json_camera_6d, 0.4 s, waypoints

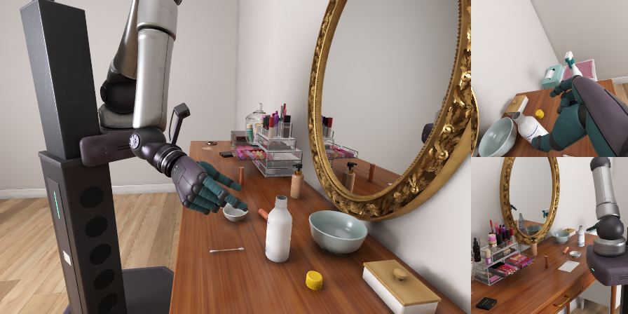R 5 73 447, 88 44 18, 8 23 -97, 53, tips 15 1 124, 15 94 125, 6 44 74, -10 40 66, -22 39 59. Camera 328, 2 -96 -26
{"arm": {"position": [0.005, 0.073, 0.447], "rotation": [0.470, -0.868, -0.161, 0.085, 0.226, -0.971], "gripper": 0.053, "thumb": [0.015, 0.001, 0.124], "index": [0.015, 0.094, 0.125], "middle": [0.006, 0.044, 0.074], "ring": [-0.010, 0.040, 0.066], "little": [-0.022, 0.039, 0.059]}}

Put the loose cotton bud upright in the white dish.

{"arm": {"position": [-0.012, 0.094, 0.458], "rotation": [0.720, -0.690, -0.083, 0.110, 0.231, -0.967], "gripper": 0.027, "thumb": [0.016, 0.019, 0.106], "index": [0.016, 0.074, 0.108], "middle": [0.006, 0.043, 0.075], "ring": [-0.010, 0.041, 0.066], "little": [-0.021, 0.039, 0.059]}}
